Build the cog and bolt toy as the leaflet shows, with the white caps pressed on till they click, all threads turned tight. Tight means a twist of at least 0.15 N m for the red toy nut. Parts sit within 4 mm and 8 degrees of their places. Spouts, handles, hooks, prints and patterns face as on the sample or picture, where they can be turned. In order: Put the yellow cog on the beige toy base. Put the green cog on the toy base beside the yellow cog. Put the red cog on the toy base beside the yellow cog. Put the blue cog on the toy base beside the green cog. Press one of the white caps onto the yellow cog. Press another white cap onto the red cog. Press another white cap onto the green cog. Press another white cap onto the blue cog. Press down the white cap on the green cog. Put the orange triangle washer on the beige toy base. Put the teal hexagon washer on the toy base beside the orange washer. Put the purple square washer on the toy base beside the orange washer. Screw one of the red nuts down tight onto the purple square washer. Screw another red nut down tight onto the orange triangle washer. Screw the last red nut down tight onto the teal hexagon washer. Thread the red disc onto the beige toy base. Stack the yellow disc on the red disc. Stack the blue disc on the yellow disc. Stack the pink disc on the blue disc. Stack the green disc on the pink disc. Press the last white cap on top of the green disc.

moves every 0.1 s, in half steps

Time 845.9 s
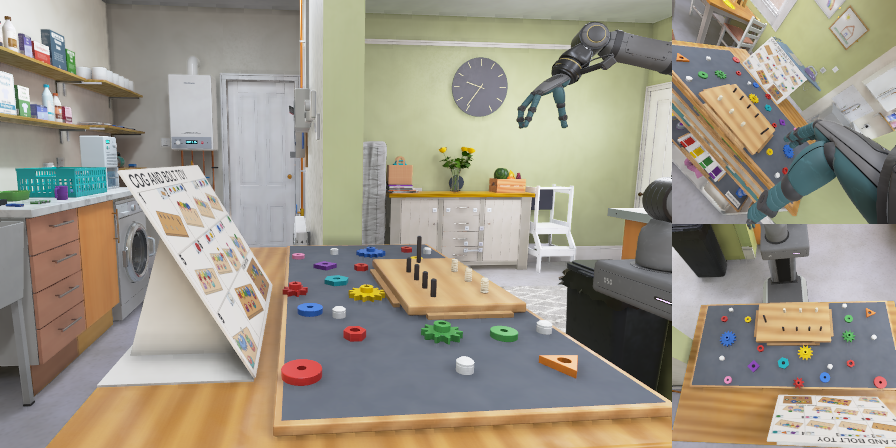C508 R618478507500600500401500486081t513490603i518589604m503590605e716458500

R498500500
R488502510500498500500t500506501i500494501m500494500
R474504525500492500500t500511501i500489501m500488500
R455516544500488500500t500511501i500488501m500488500
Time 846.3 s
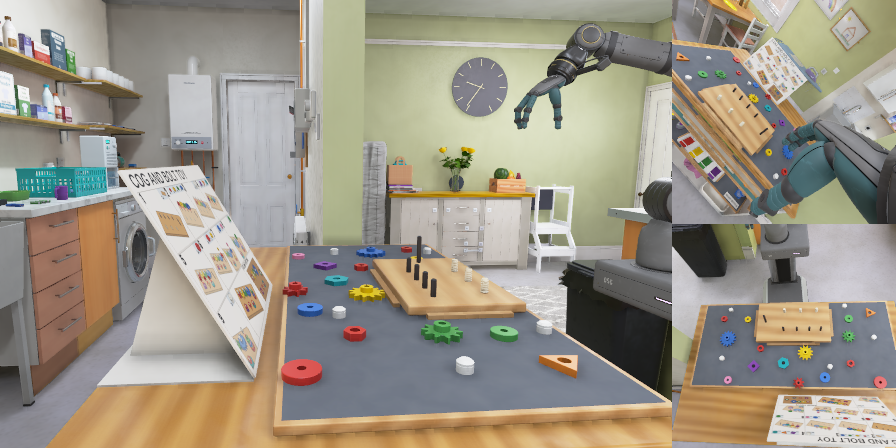C508 R616478510500600500401500484071t513497605i518580606m503581605e714458501

R439534561500486500500t500512500i500489500m500488500
R429554571500486500500t500511500i500489500m500488500
R425566573500486500500t500512500i500490500m500488500
R427576573500486500500t500505500i500498500m500498500
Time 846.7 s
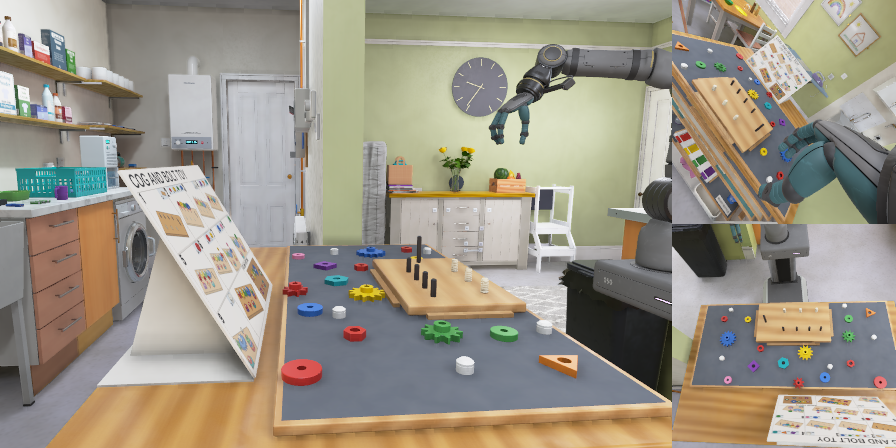C508 R604488522500600500403500475044t513510605i518568606m503567605e702455504

R431580570500486502500t501519498i500489499m500495499
R434584568500488502500t500503500i500496500m500497500
R436588563502488502500t500506499i500495499m500496499
R437592561502490500500t500495500i500502500m500498500
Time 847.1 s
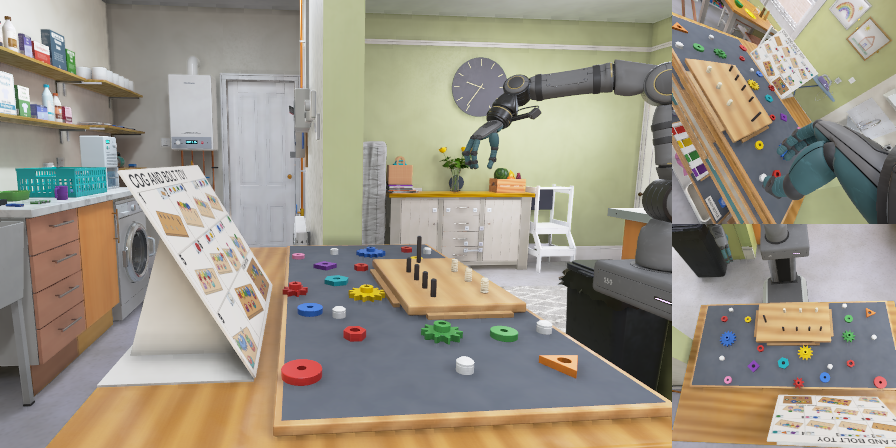C508 R592503534500600500406500467032t513518604i518562605m503564605e685456506

R439594561500490500500
R443598558500490500500
R446600554500490502500
R451604549500490502500
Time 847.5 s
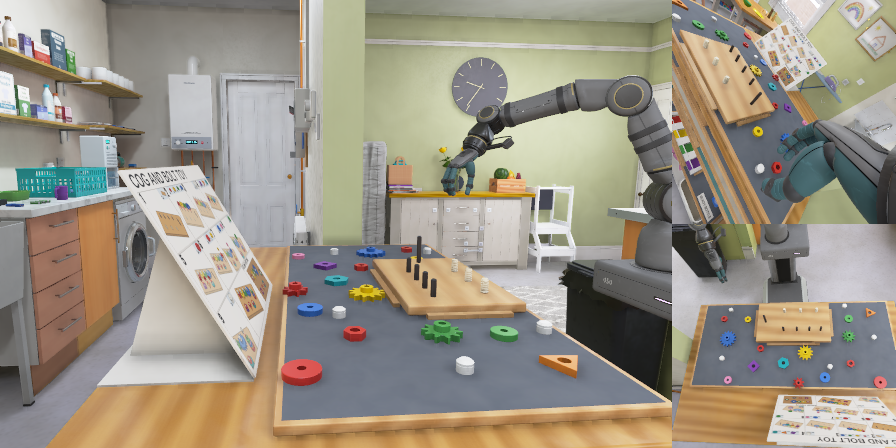C508 R580524545500600500408500460036t513515604i518564605m504564605e665463513

R455606546500490502500
R458606541500490500500
R463604536500490500500
R472590527
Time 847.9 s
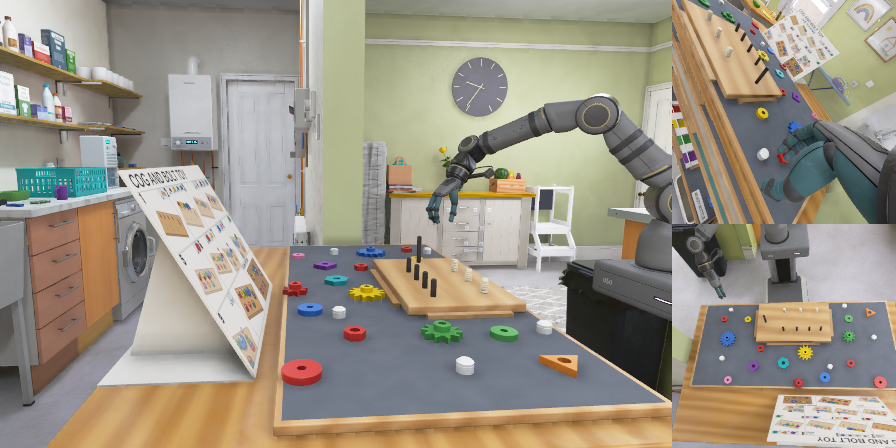C508 R574541552501600500411500455036t513515604i518564605m504564605e656471519

R483570517502496502500
R491542508502498502500
hold
hold
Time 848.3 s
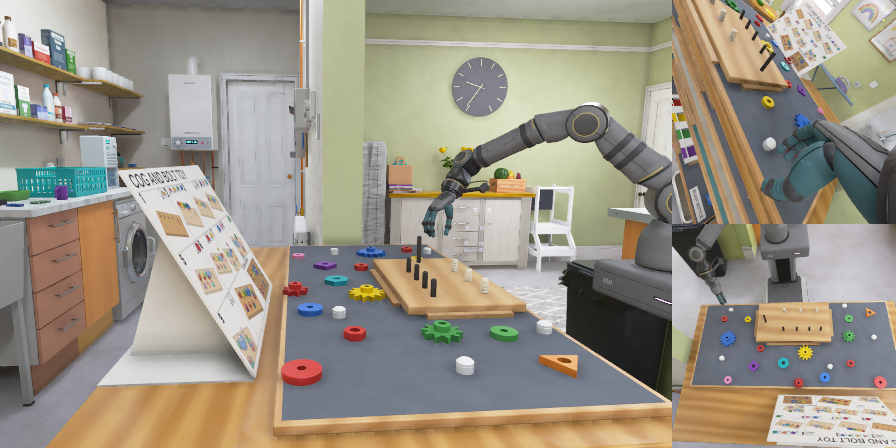C508 R572548553500600500411500454036t513515604i518564605m504564605e652475522

hold
R500498500
hold
B501500500
B508502499
R498500500 B520506497
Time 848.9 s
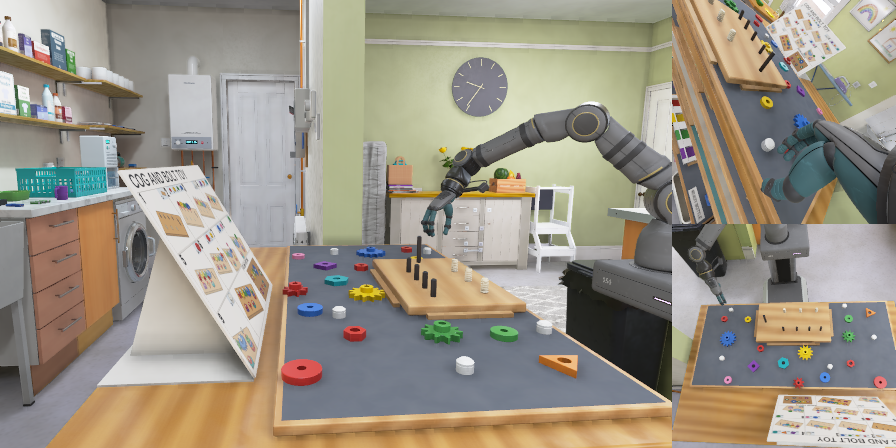C508 R571548553500600500411500454036t513515604i518564605m504564605e651475521

B533510495
B545513493
B553515492
B558516491
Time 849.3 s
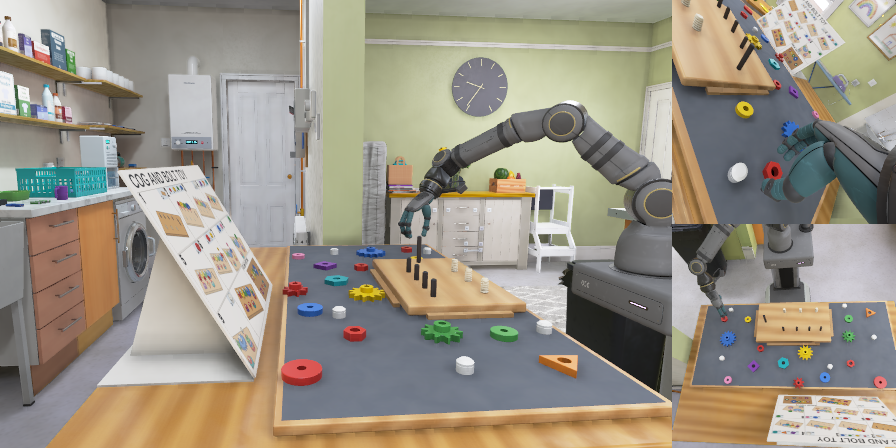C508 R553548548500600500410500456036t513515604i518564605m504564605e634475515

B560517491
B560517491
B555515492
B547513493
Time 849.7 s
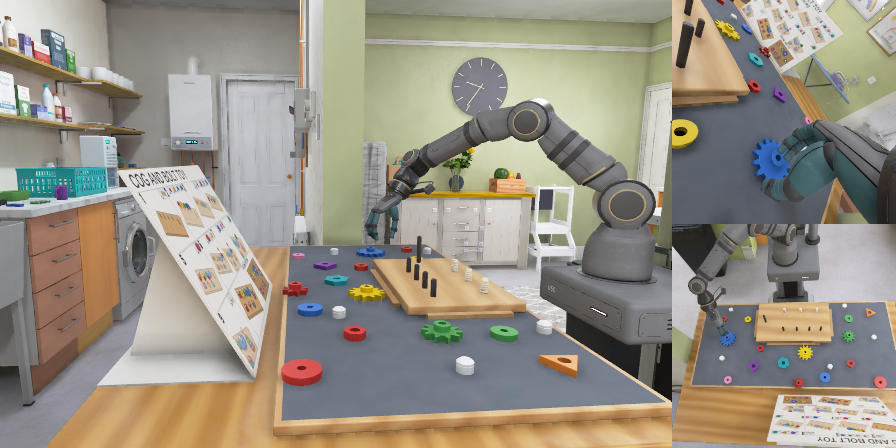C508 R530548541500600501409500458036t513515604i518564605m504564605e611475507

B536510495
B524507496
B511503498
hold
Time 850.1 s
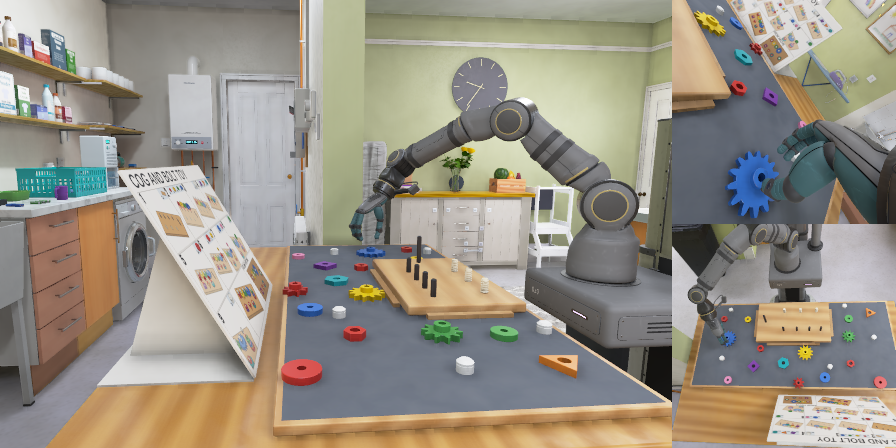C508 R522548539500600501409500459036t513515604i518564605m504564605e600475504

hold
hold
hold
R500500500
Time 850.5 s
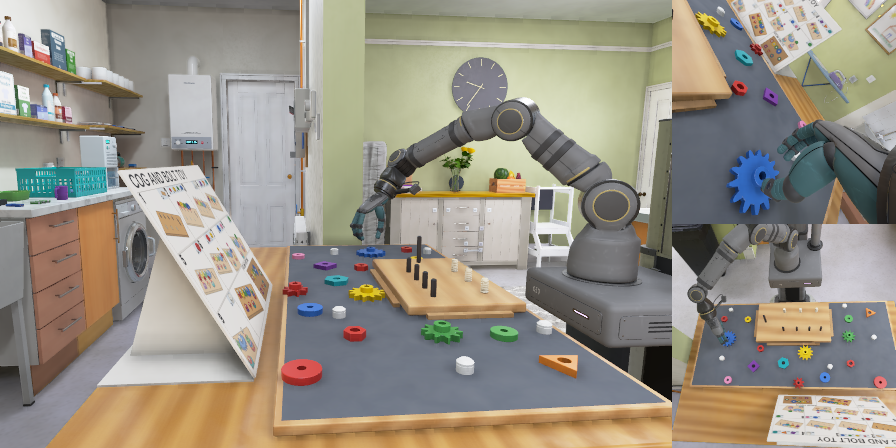C508 R523548540500600500409500459036t513515604i518564605m504564605e600475504

R502500502
hold
R502500502
hold
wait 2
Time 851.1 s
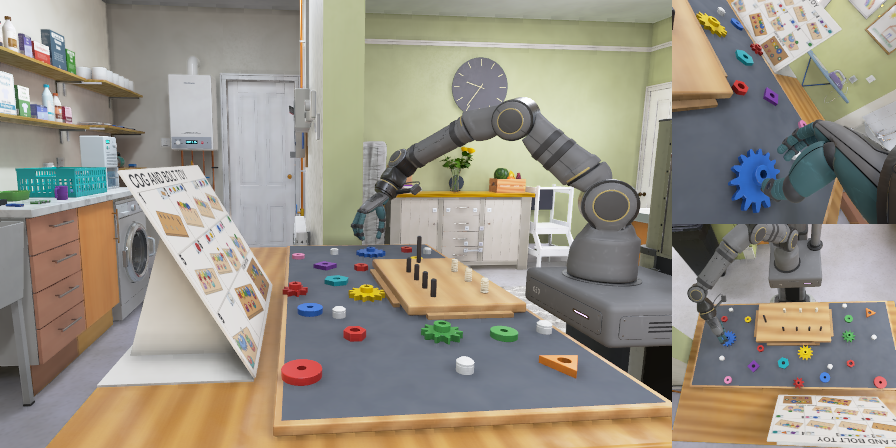C508 R523548540500600500409500459036t513515604i518564605m504564605e601475504

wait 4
R500516502
R500532502
R500540502
R500534502
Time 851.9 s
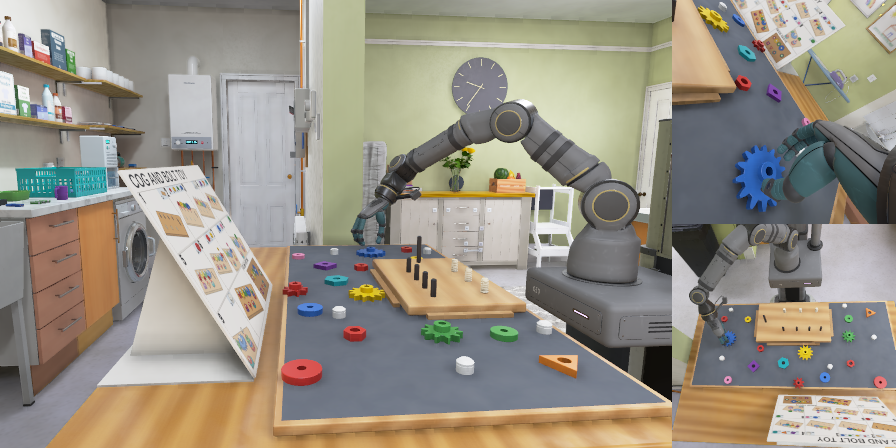C508 R523553540500600500409500459036t513515604i518564605m504564605e600477505

R500524502
R500512500
hold
R500502498
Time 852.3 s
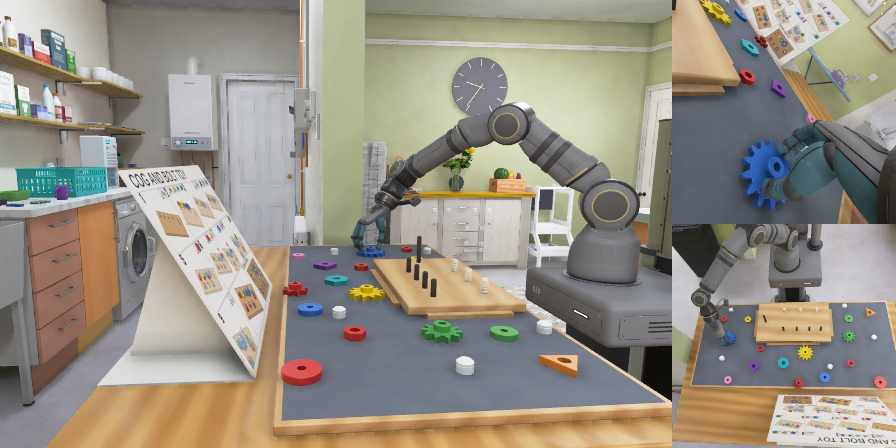C508 R524556540500600500409500459036t513515604i518564605m504564605e599477505

hold
hold
R500500500
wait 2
R500502500t500505500i500495500m500496500
R500504500
Ri500495500m500496500
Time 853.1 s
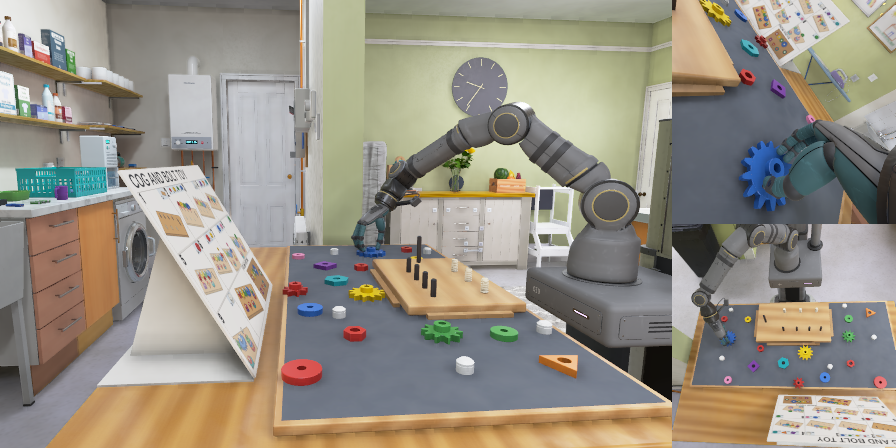C508 R523556540500600500409500459030t513518604i518561605m504560605e599478505

Rt500504500i500495500m500496500
Ri500495500m500496500
Rt499500500i500495500m500496500
Rt500498500i500494500m500496500
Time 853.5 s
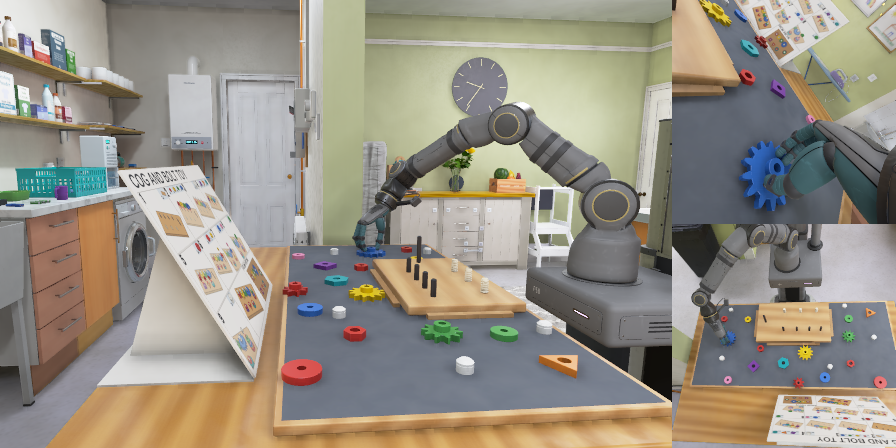C508 R524556540500600500409500459025t513519604i518557606m504556605e599478505

R500502500i500494500m500496500
R501484496500498500500t500499500i500494499m500496500
R501464487500494500500i500493499m500496500
R503444460500488500500i500494500m500496500
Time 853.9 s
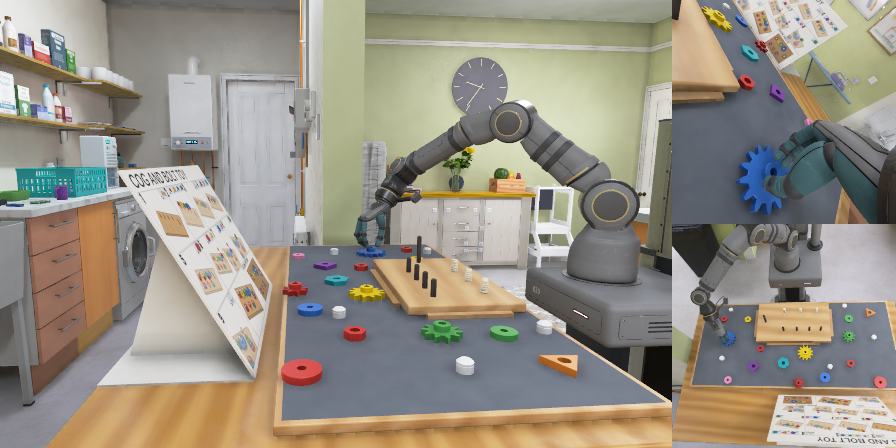C508 R524551538500600500410500456019t513518604i518549605m504550605e601475504

R507440431500484498500m500496500
R511446403500482498500i500495500m500495500
R512458389500482500500i500494500m500495500
R514468382500484500500m500495500
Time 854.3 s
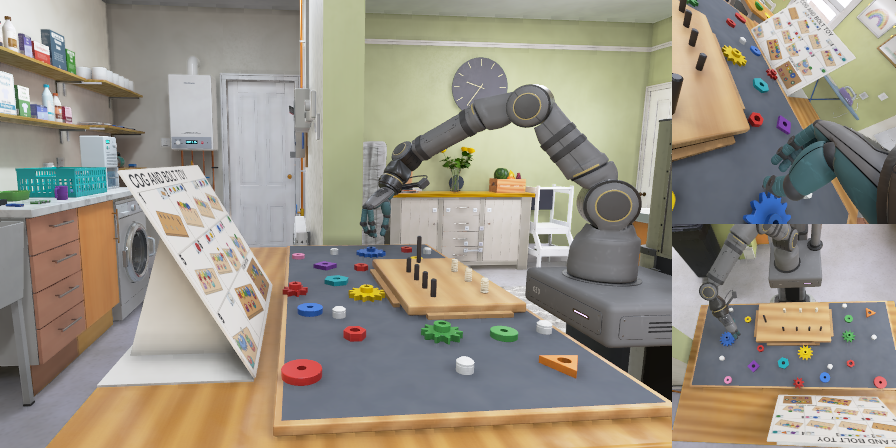C508 R526543521500600500415500447014t513518604i518545606m504545605e605469497

R518476381500484500500t500502500m500499500
R523480382500484500500t500508499i500496498m500499499
R526486381500484498500t500504500i500499499m500498500
R529490383500484498500t500507500
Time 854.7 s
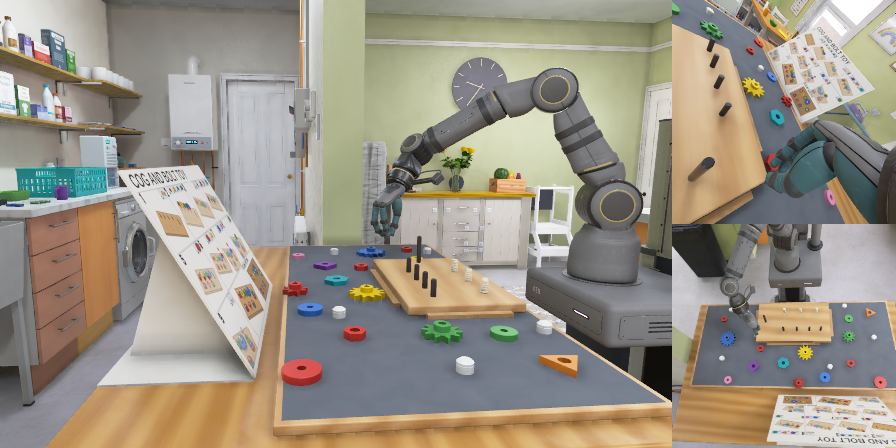C508 R530540500500600501420500439006t513523604i518541604m504543605e614462490

R531494382498484498500t500505501i500501501
R530498389498484500500t500505500
R530502397498482500500t500506500
R524508423500484500500t500506500
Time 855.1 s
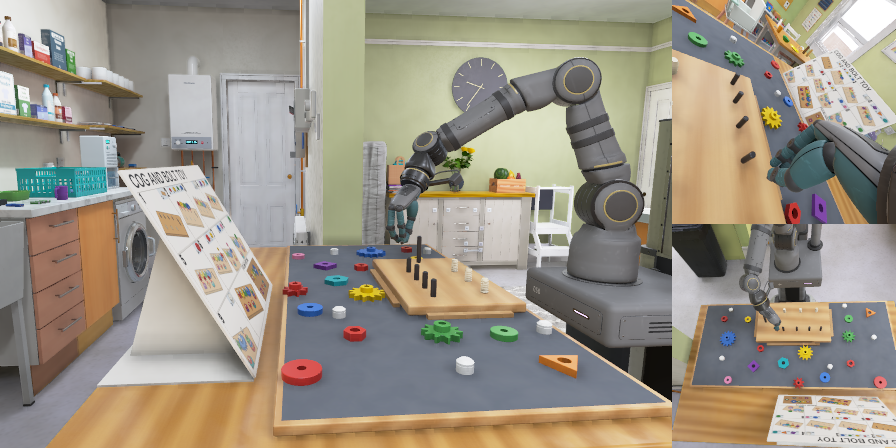C508 R536540478499600500428500430000t513530605i518542605m504542605e622458484

R514510452500486500500t500505500
R507508478t500505500
R502504491
R502502498500498498500t500506498i500496499m500498499
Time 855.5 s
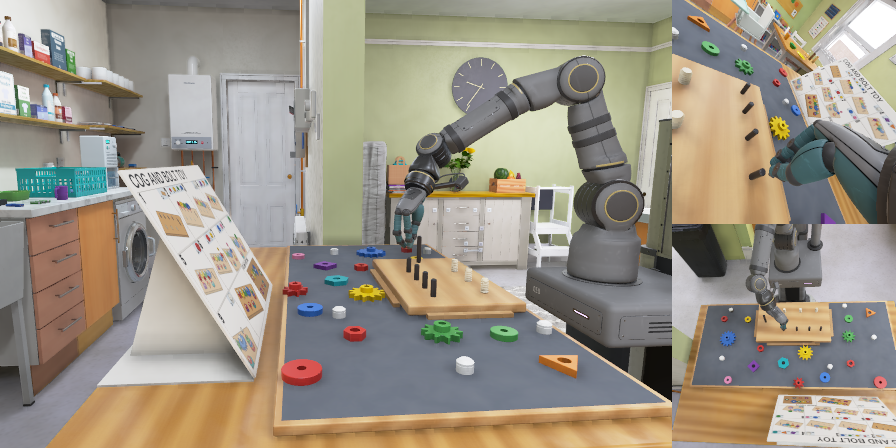C508 R537541475499600500431500428000t513533605i518542606m504542605e622458484

Rt501510496i499493497m500497498
Rt501508497i499494498m500497499
Rt500503499i499497499m500499500
hold
Rt501503499i500497499
hold
Rt501503499
Ri500498499
hold
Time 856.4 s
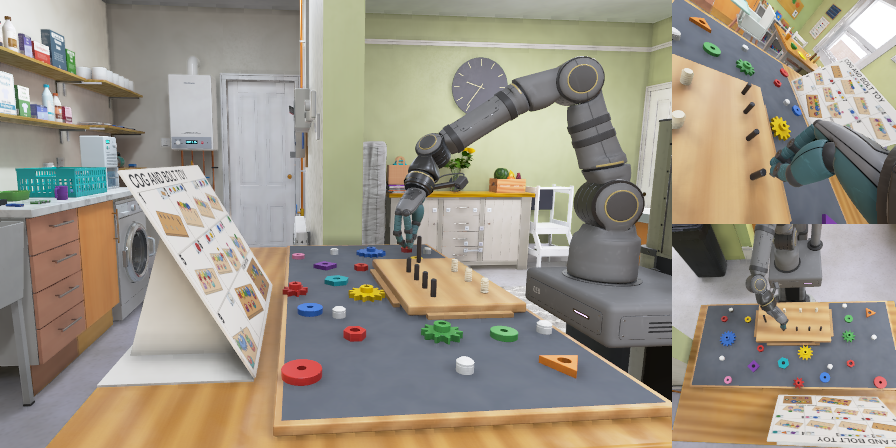C508 R537541475500600500431500428000t512534604i518541605m503540605e621458484

hold
R487494487500498500500t500501499i500501500m500502500
R473490469500494500500t500493500i501511502m500511501
R451492447500490500500t500485500i501521502m500520501
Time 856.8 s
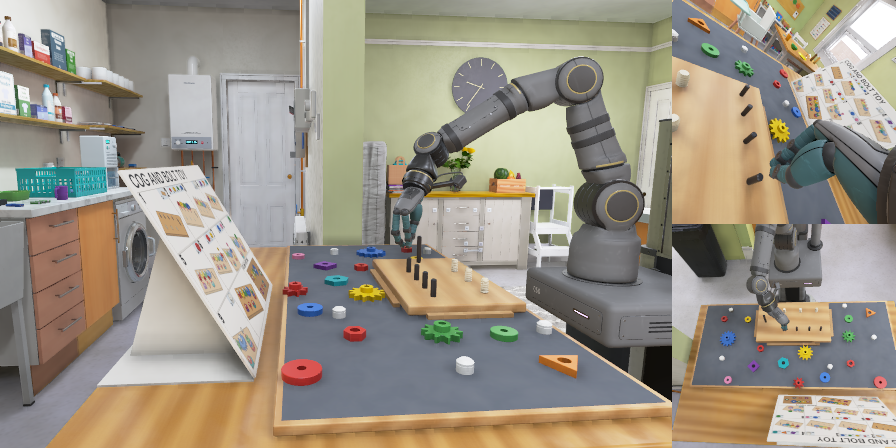C508 R535540473500600500432500427000t512531604i518541605m503543605e620459483

R436496433500490500500t500483500i501522501m500516500
R425504421500490500500t500487500i499517499m500514500
R422512417500490502500t501494500i499508498
R427522420498490502500
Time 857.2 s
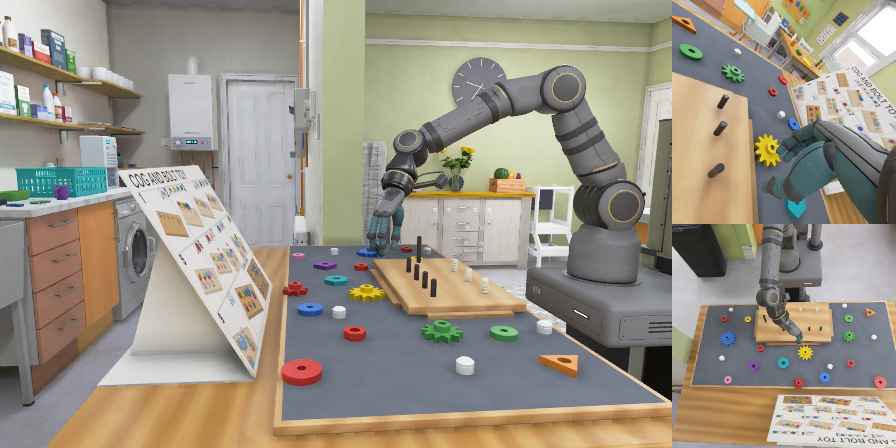C508 R523541459501600501437501422034t512516604i518563606m503562605e609464481

R437530430498492502500e436546471
R456534450498494500500
R473532471500494502500
R488522491
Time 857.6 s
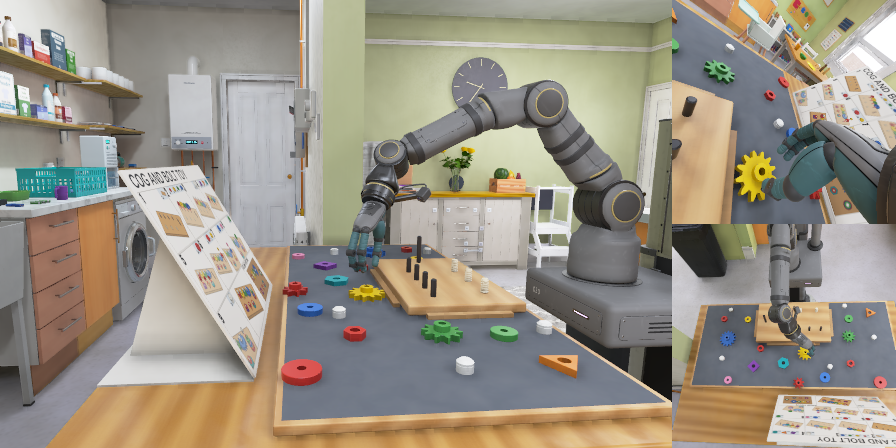C508 R514546449501600500441501419036t513515605i518563605m503564605e599471477

R495512497
hold
hold
hold
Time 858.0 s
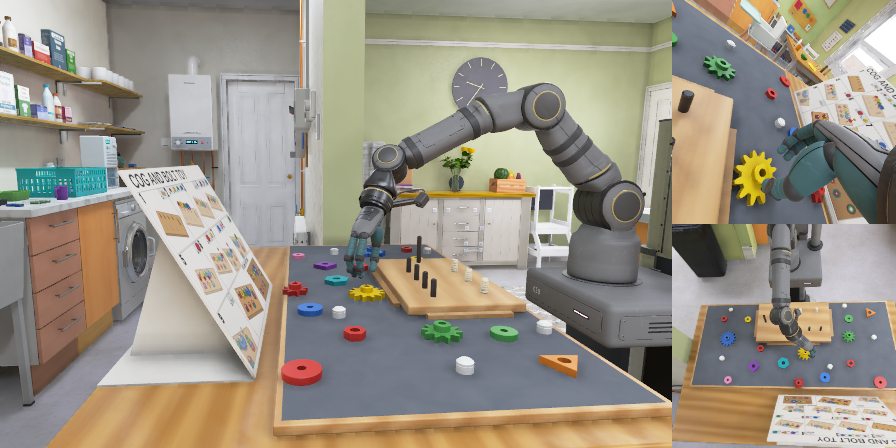C508 R513548449500600500442500419036t513515605i518563605m503564605e599472476

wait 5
R502516502
R505532503
R503538503
R501532504
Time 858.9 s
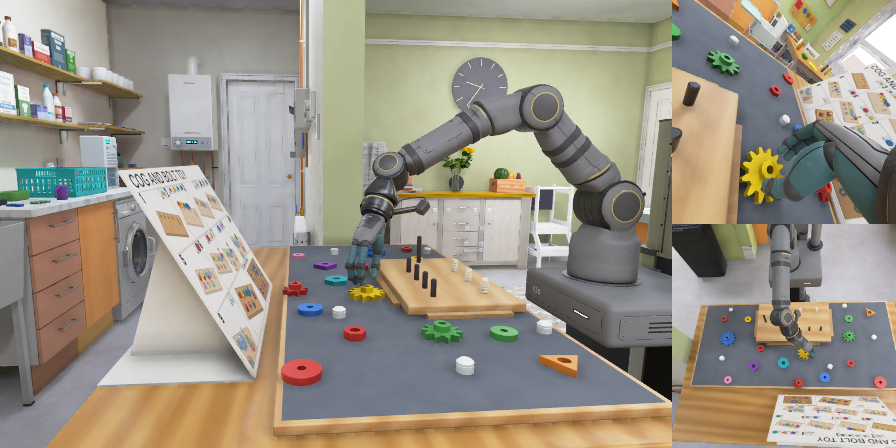C508 R514552449500600500442500419036t513515605i518563605m503564605e598473477

R500522502
R500514500
hold
hold
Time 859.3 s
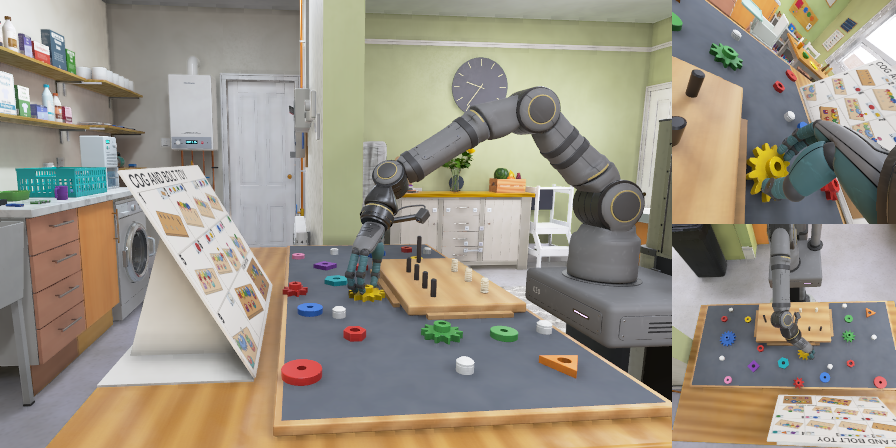C508 R514556449500600500442500419036t513515605i518563605m503564605e597474477

hold
R500498502
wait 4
R500502500t500504500i500498500m500497500
Rt500506500i500495500m500495500
Rm500495500
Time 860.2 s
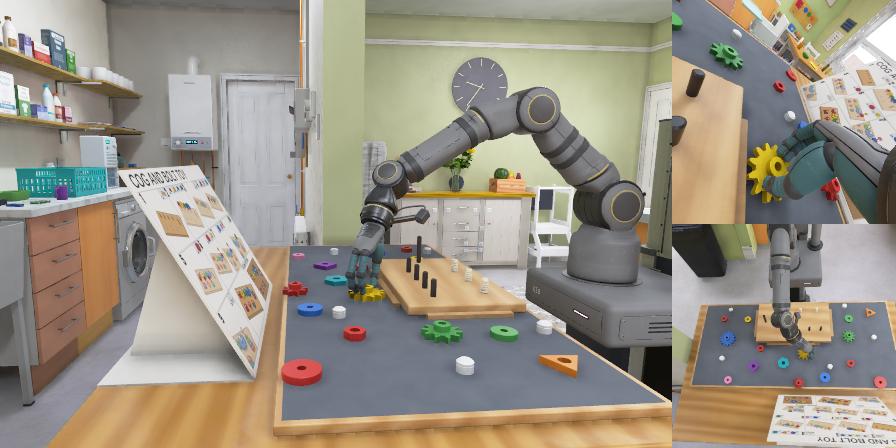C508 R514556449500600500442500419029t513519605i518560605m503561605e597474477

Rt499500500i500496500m500495500
Rt500498500i500496500m500495500
Ri500496500m500495500
Ri500496500m500495500
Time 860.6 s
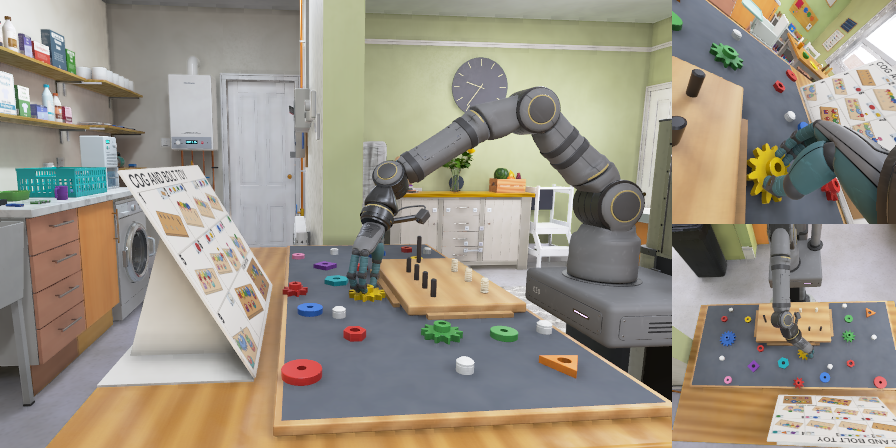C508 R514556449500600500442500419024t513518605i518556605m503555605e597474477

R500498502i500496500m500495500
R500482502i500496500m500495500
R504462501i500495500m500494500
R520438499500498500500i500495500m500494500
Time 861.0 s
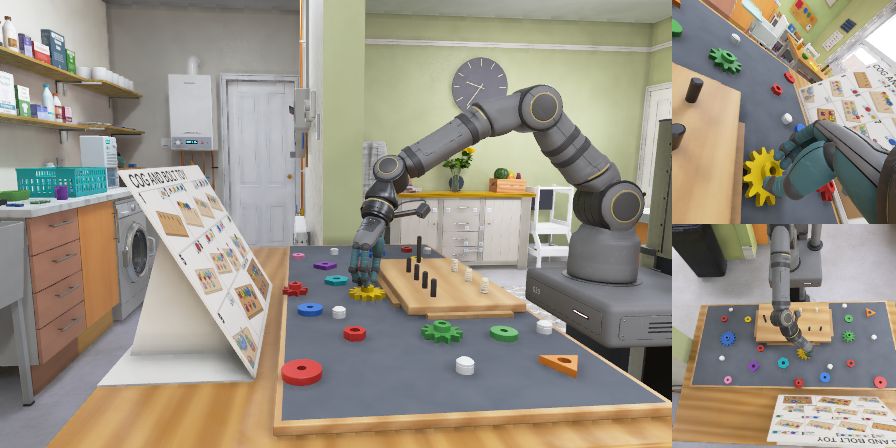C508 R514552449500600500442500419019t513518605i518550605m503548606e598473477

R542426497i500495500m500494500
R568428493500496500500i500495500m500494500
R588444490500496498500i500495500
R596466489500494498500i500495500
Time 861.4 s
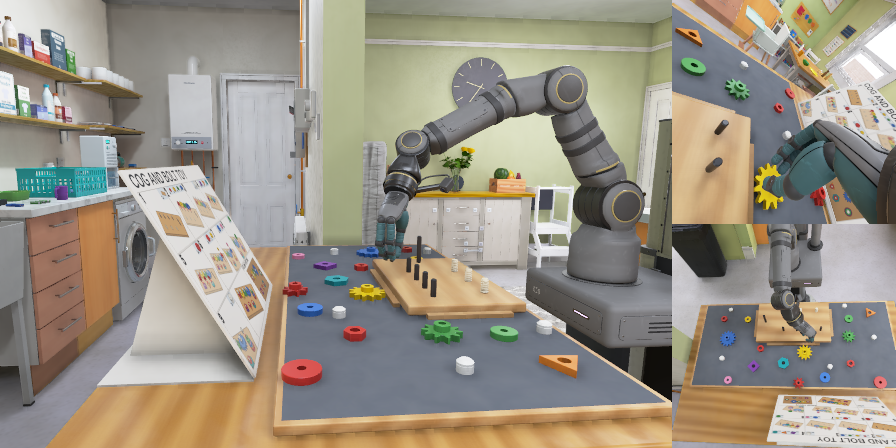C508 R527540447500600500443500418013t513518605i518545606m503542606e609464478

R592486491t500508499i500497499m500498499
R570500492500496500500t500505500i500497500m500500499
R546508496t500508500
R522510499500498498500t500506500m500501500
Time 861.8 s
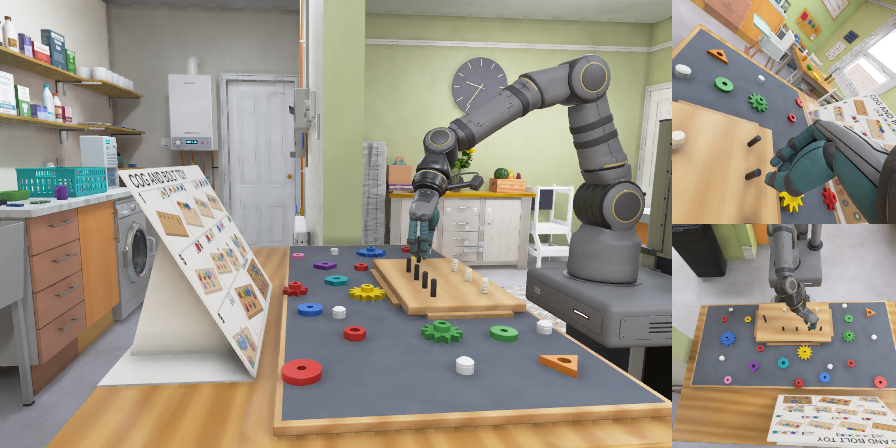C508 R539540446499600500445500416005t513524604i518542605m503541605e620459479

R510506500500498498500t500506500
Rt500506500
Rt500505500
Rt500505500
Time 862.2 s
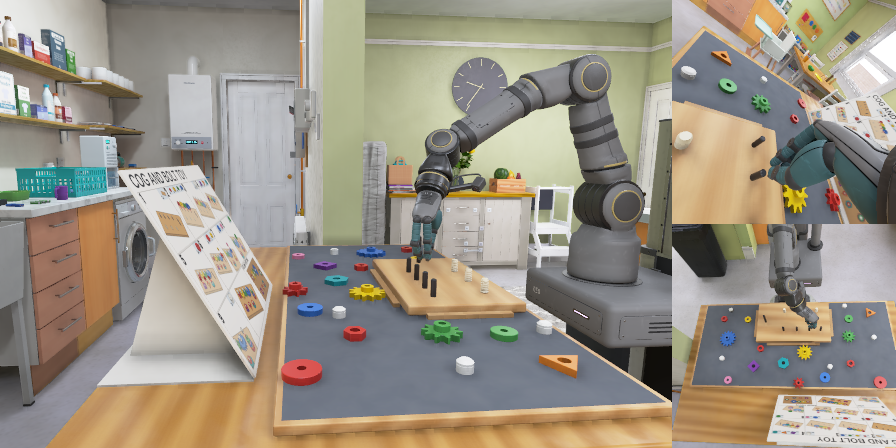C508 R540540446500600500446500416000t513531604i518542605m503542605e621459479

Rt500505500
Rt500505500
Rt500503499i500498499m500499500
Rt500507497i499495498m500498499
hold
Rt500504499i499497499m500499500
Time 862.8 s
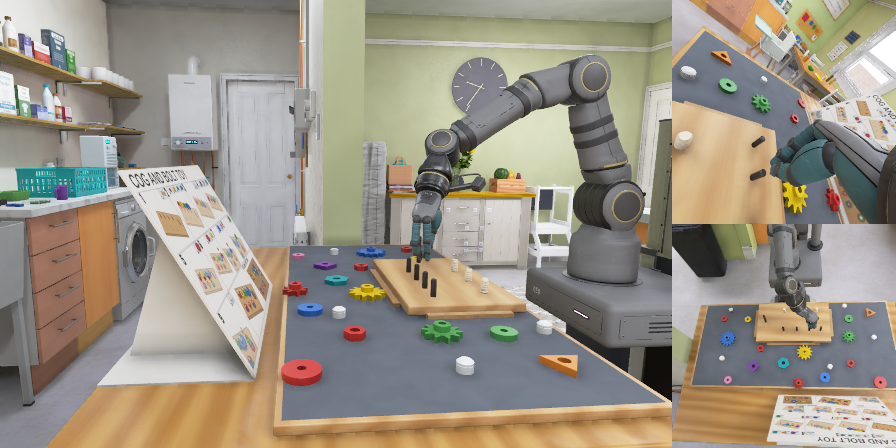C508 R540540446500600500446500416000t512534604i518542605m503541605e621459479

Ri500497499
hold
R497500503t501503499
R480496504t501498500i500503501m500505501
R459494507500498500500t500488500i501514501m500513501
R429496512t500482500i500518501m500521501
